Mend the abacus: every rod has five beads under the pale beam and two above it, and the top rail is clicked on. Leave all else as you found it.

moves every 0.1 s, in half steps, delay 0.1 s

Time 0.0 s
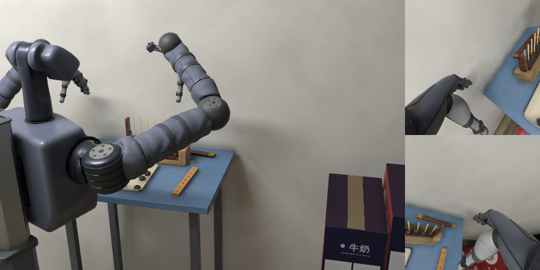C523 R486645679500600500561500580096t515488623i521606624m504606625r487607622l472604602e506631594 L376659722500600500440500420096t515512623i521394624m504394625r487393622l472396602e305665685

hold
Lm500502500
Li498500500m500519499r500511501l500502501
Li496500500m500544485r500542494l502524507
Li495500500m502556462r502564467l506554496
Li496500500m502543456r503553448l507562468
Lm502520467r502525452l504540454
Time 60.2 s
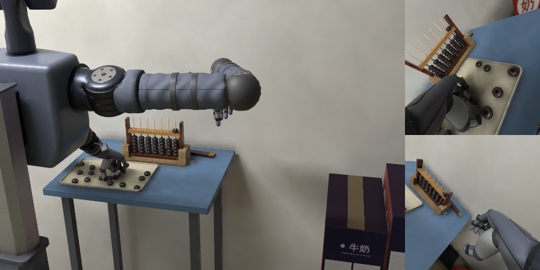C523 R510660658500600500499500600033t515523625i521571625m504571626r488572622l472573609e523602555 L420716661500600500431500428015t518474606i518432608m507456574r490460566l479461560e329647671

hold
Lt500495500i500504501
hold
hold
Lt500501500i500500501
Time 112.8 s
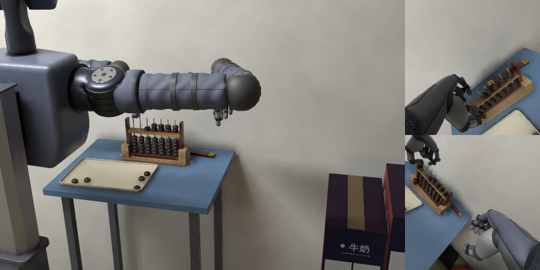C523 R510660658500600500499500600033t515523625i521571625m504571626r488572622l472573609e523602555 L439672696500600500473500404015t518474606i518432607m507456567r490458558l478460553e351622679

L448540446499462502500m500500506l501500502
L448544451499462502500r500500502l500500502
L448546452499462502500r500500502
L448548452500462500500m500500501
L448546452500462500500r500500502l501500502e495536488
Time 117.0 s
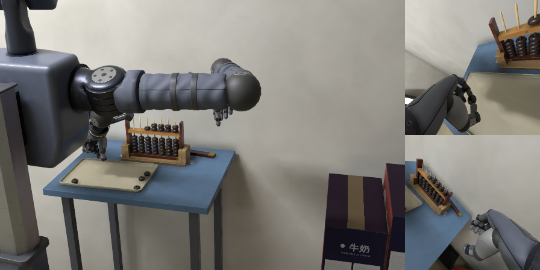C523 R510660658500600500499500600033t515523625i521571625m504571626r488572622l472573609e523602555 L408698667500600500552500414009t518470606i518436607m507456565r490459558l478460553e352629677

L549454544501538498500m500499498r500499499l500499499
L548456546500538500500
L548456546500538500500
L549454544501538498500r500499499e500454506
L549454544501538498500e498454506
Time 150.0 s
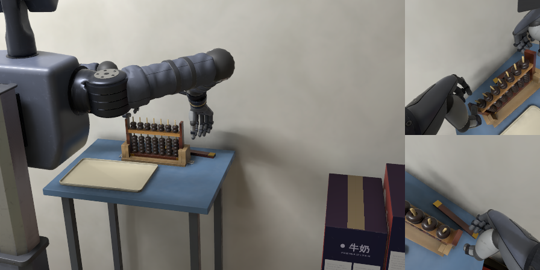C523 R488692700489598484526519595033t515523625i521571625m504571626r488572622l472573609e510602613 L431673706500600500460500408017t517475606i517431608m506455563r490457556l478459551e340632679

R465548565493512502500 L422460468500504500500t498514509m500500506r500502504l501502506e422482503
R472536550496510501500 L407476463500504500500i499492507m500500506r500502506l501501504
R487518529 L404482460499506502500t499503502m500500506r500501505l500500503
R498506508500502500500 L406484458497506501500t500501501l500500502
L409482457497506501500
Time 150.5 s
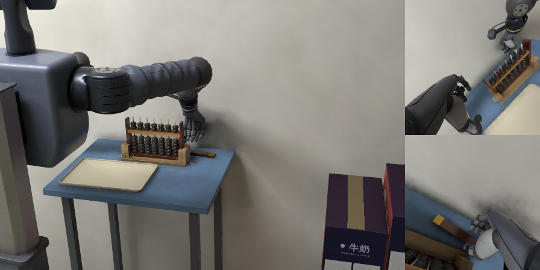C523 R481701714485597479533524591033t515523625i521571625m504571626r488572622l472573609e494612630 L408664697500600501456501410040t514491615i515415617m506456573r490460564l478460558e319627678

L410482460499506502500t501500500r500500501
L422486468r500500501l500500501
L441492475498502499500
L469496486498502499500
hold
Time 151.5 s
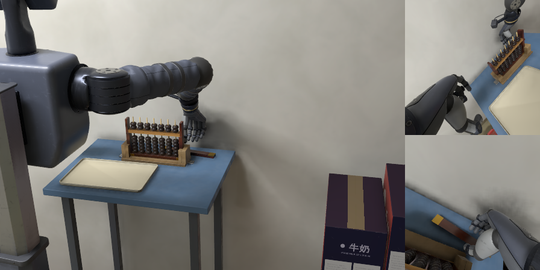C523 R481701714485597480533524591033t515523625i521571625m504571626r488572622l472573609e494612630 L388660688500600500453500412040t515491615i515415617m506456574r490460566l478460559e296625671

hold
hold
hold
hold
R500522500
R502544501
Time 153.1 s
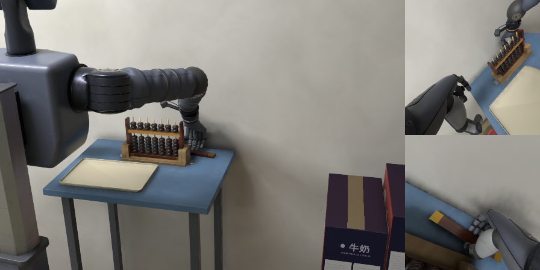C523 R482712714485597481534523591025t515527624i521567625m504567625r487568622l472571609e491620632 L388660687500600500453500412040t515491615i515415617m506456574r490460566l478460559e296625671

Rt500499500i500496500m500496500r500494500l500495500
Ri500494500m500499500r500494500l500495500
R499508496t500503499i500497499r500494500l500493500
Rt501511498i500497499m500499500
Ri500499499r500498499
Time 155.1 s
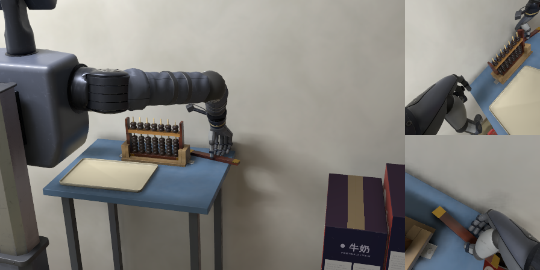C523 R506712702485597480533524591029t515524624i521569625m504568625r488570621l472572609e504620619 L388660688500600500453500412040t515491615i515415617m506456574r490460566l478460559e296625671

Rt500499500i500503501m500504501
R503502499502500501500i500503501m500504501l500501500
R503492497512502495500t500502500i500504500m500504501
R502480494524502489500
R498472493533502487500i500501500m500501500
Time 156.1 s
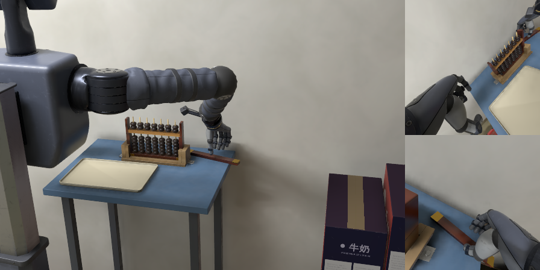C523 R506706701494600504536498593034t515522624i521572625m504571625r488572621l473574609e511614610 L388660687500600500453500412040t515491615i515415617m506456574r490460566l478460559e296625671

hold
hold
hold
hold
hold
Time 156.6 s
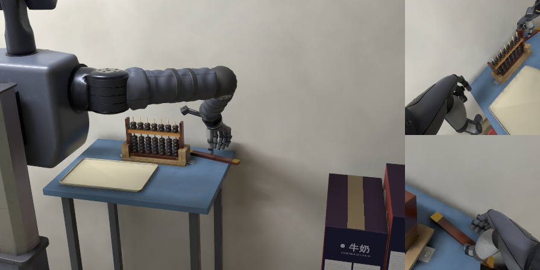C523 R506706701494600504536498593034t515522624i521572625m504571625r488572621l473574609e511614610 L388660687500600500453500412040t515491615i515415617m506456574r490460566l478460559e296625671

hold
R494508500497514501500
R489516501495526503500
R492526500495520503500
R497530501t500502500i500497500m500498500r500498500l500498500e487512515
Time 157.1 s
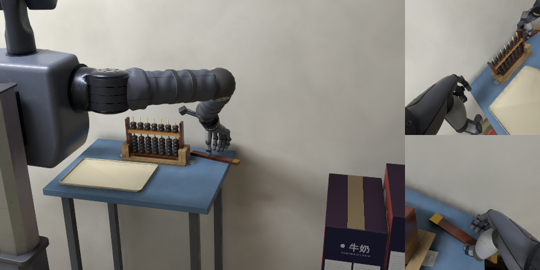C523 R505708701493600502546501589034t515522624i521572625m504571625r488572621l473574609e510616611 L388660687500600500453500412040t515491615i515415617m506456574r490460566l478460559e296625671

R502528501t500504500i500498500
R500522500t500502500i500498500
R501512498t500504499i500498499m500498499
R499510496t500499500i500499500m500501501
hold
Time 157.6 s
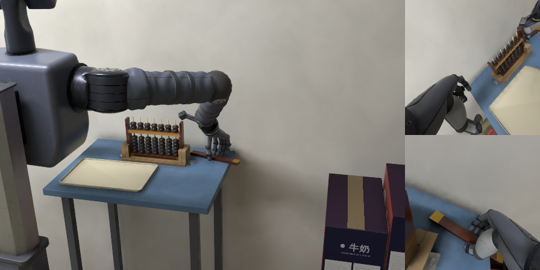C523 R505713701493600503548501588028t515526624i521569625m504569624r488570621l473572609e508618614 L388660687500600500453500412040t515491615i515415617m506456574r490460566l478460559e296625671

Rt500502500i500498500m500498501r500496500l500496500
Rt500504500i500496500m500497501l500495500
Rr500496500l500495500
Rt500504500i500497500m500497501r500496500l500495500
Rt500499500i500496500m500496501r500496500l500495500
Ri500501500r500496500l500495500
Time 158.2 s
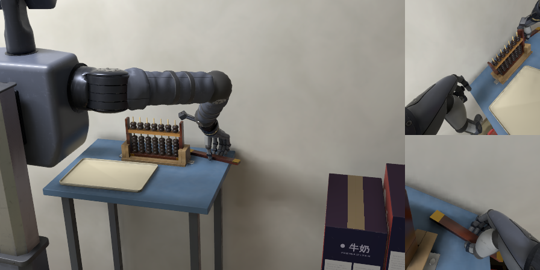C523 R505713702493600503548501588023t515528624i521565625m504567625r488566621l472566609e508619614 L388660687500600500453500412040t515491615i515415617m506456574r490460566l478460559e296625671

Rm500496500r500501500l500495500
Rm500496500l500495500
Rm500496500l500495500
Rl500495500
Rt500505499i500498499m500501500l500504500
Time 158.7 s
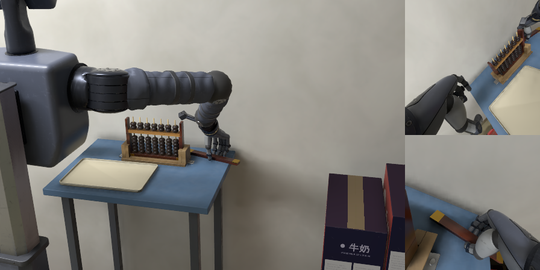C523 R505713702493600503548501588023t515526624i521566625m504564625r488565622l472559609e508619614 L388660687500600500453500412040t515491615i515415617m506456574r490460566l478460559e296625671

Rt501511498i500495499m501500500r500499500
R497504495t501516496i500493498m500498499
R499474496t501513497r500498500
R499438497i500493498m500495499
R497404501m500494499r500498499
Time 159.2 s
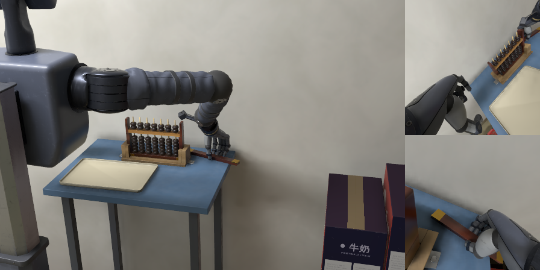C523 R505711701493600502548502588020t516530624i521565625m504565625r488565622l472562609e509617613 L388660688500600500453500412040t515491615i515415617m506456574r490460566l478460559e296625671

R490392499
R473394498t500512497
R456402499500498500500
R439414500500492500500e502452494
R424422502500486500500e494454506
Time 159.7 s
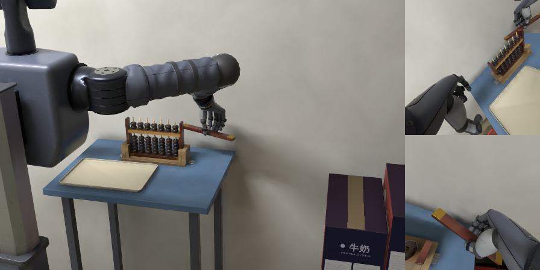C523 R500685701493600502547501588019t516530624i521565625m504564625r488564621l472562609e513603607 L388660687500600500453500412040t515491615i515415617m506456574r490460566l478460559e296625671

R416428501498484499500
R413434498497486501500
R408440499499486502500r500500501
R404448500500486500500
R399464500500486500500
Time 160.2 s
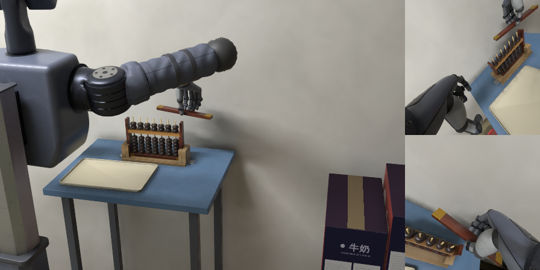C523 R477666701493600501535502593019t516530624i521565625m504564625r488564621l472562609e511593610 L388660688500600500453500412040t515491615i515415617m506456574r490460566l478460559e296625671

R398480500500486500500t499512497r500498499
R412494500500488500500e470488537
R434500498499490502500
R465502498
R490500499
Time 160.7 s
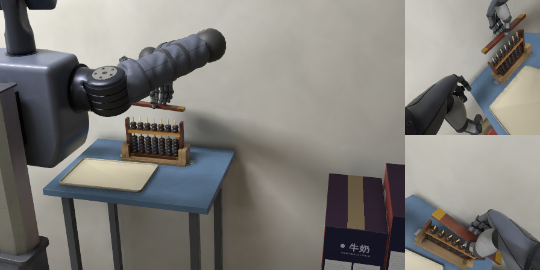C523 R453661701493600500524501597019t515530624i521564625m504564625r488563621l472562609e504589619 L388660688500600500453500412040t515491615i515415617m506456574r490460566l478460559e296625671

hold
hold
hold
hold
hold
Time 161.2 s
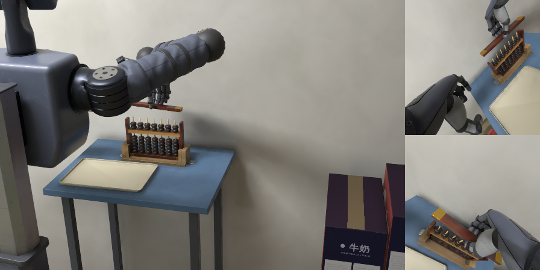C523 R452661701492600500524502597019t515530624i521564625m504564625r488563621l472562609e503589620 L388660688500600500453500412040t515491615i515415617m506456574r490460566l478460559e296625671

hold
hold
R500518500502492494500
R498534499503486490500
R498540499502490492500m501495497r500500501
R500534500
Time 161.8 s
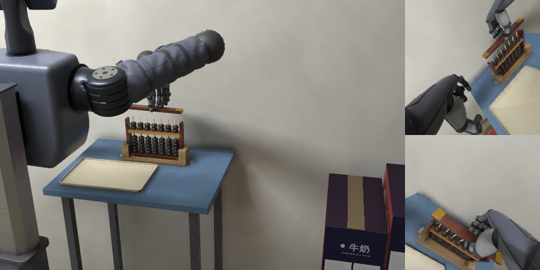C523 R452666701497600501518500598019t515530624i521564625m504564625r488563621l472562609e503592621 L388660688500600500453500412040t515491615i515415617m506456574r490460566l478460559e296625671

R500528500
R500518500r500498499
R500512500
R500508500
R500508500
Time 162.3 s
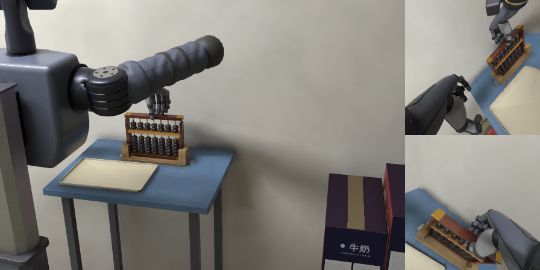C523 R452671701497600501518499598019t515530624i521564625m505564624r488563622l472562609e503595622 L388660688500600500453500412040t515491615i515415617m506456574r490460566l478460559e296625671

R500508500
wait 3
R500502500t501522492i499488497m500492498r500498500
Rt503535484i499482493m500489495r500496499
R500504500t504537482i499480493m500488495
R500506500t504537482i499479492m500487494r501495498l500498500
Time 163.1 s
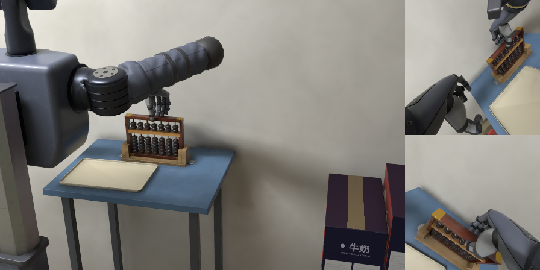C523 R452673701497600501518499598018t515531624i520564625m504563624r487563622l472562609e502596622 L388660687500600500453500412040t515491615i515415617m506456574r490460566l478460559e296625671

R500510500
R500514500i500479492
R501520498m501487495
R501524498
R501528498
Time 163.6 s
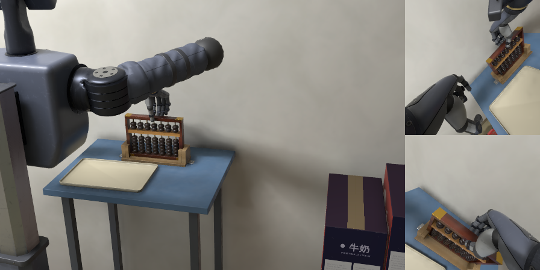C523 R452673701497600502517498598017t516531624i521564625m504563624r488563621l472561609e502596622 L388660687500600500453500412040t515491615i515415617m506456574r490460566l478460559e296625671

R500532500t504537482i499480493m500489497
hold
hold
R503516499
R503504499
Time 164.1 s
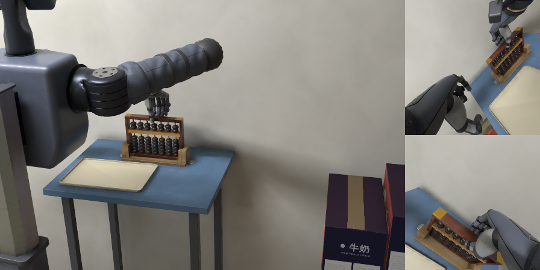C523 R452674701497600503517498598017t515531624i519564625m503563625r488562621l472560609e502597622 L388660687501600500453500412040t515491615i515415617m506456574r490460566l478460559e296625671

R502500501
R502494501
R503492499
R500492500
hold
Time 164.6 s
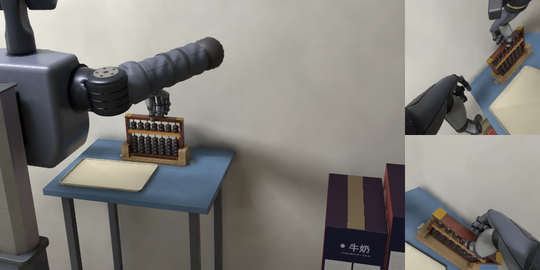C523 R452673701497600501517500599018t515531624i519564625m503564626r488563621l472560609e503596622 L388660688500600500453500412040t515491615i515415617m506456574r490460566l478460559e296625671

hold
hold
R500500500
R500504500t503529488i501484494m501491496r500496499
Rt501510497i500494499m500497499r500499500
Rt500499500i500501500m500501500r500501500l500501500
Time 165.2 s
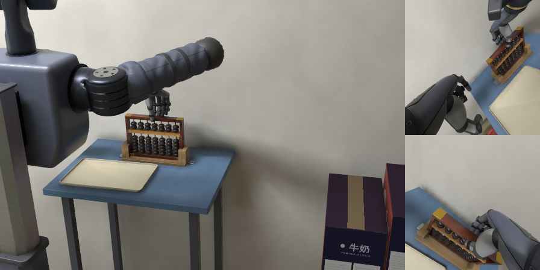C523 R452673701497600501517499598018t515531624i520564625m504564625r488563622l472560609e503596622 L388660688500600500453500412040t515491615i515415617m506456574r490460566l478460559e296625671

R499500497500500500500t500498500i499502500m500502500r500502500l500503500
Rt500497500i499504500m500504500r500504500l500504500
Rt500497500i500504500m500504500r500505500l500505500
Rt500493500i501507500m500506500r500507500l500510500
Rt500495500i502503500l500510500
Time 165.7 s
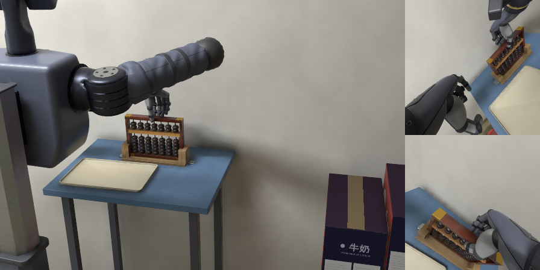C523 R452673701497600501517499598027t515526624i519569625m503568626r488568622l472565609e503596622 L388660688500600500453500412040t515491615i515415617m506456574r490460566l478460559e296625671

hold
hold
R500496500
R503468499
R509440492t500496500i500504500m501504500r500504500l501504500e507462483
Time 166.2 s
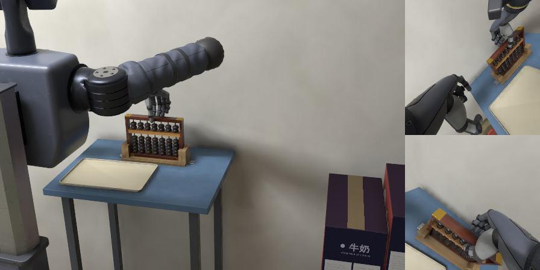C523 R452672701497600501517499598034t515522624i521571625m503572626r488572622l472574609e503596622 L388660688500600500453500412040t515491615i515415617m506456574r490460566l478460559e296625671

R534442471500498500500t500487500i500513500m501512500r500513500l501513500e528464456
R562462448500496500500m500512500e550476426
R581480435500492500500
R586492430499490497500
R586498430499490497500
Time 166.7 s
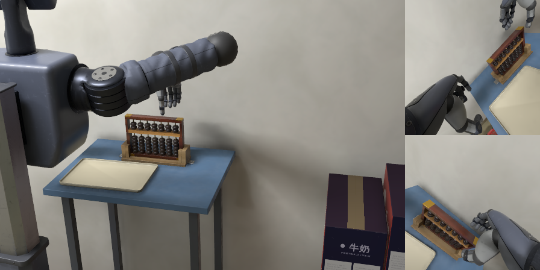C523 R466661689498600502513499599059t515510624i521584625m504584626r488585622l473587609e512589607 L388660688501600500453500412040t515491615i515415617m506456574r490460566l478460559e296625671

R581496433498490499500
R581496433498490499500
R584494432499492497500
R584496430499492497500
R581498433499490497500
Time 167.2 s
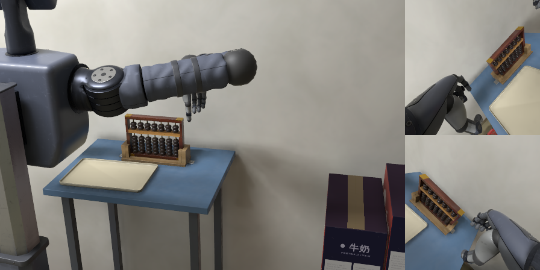C523 R489660671499600501505499600060t515509624i521584625m504584626r488585622l473587609e522594578 L388660688501600500453500412040t515491615i515415617m506456574r490460566l478460559e296625671

R567498445499490497500
R550496459
R527498479498498499500
hold
hold
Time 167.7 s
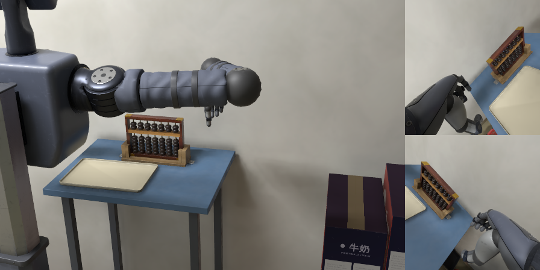C523 R502660660500600500499500600060t515509624i521584625m504584626r488585622l473587609e523601558 L388660687500600500453500412040t515491615i515415617m506456574r490460566l478460559e296625671

hold
hold
hold
hold
hold
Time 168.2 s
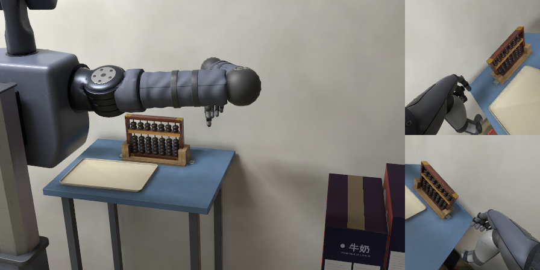C523 R502660660500600500499500600060t515509624i521584625m504584626r488585622l473587609e523600559 L388660687500600500453500412040t515491615i515415617m506456574r490460566l478460559e296625671

R500500500
hold
hold
hold
hold
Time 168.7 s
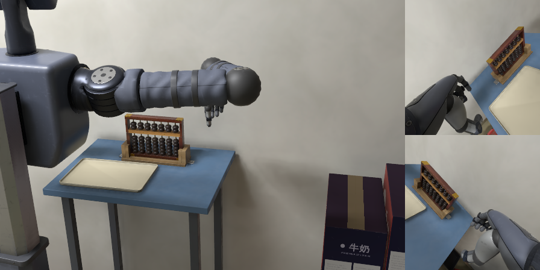C523 R502660660500600500499500600060t515509624i521584625m504584626r488585622l473587609e523600559 L388660688500600500453500412040t515491615i515415617m506456574r490460566l478460559e296625671

hold
hold
hold
hold
hold
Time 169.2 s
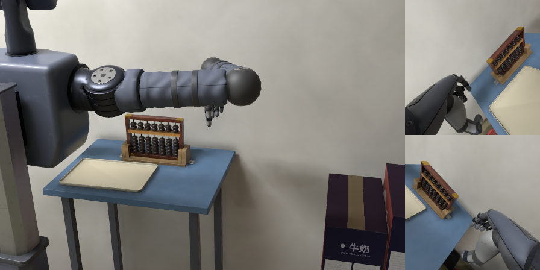C523 R502660660500600500499500600060t515509624i521584625m504584626r488585622l473587609e523600559 L388660688500600500453500412040t515491615i515415617m506456574r490460566l478460559e296625671

done
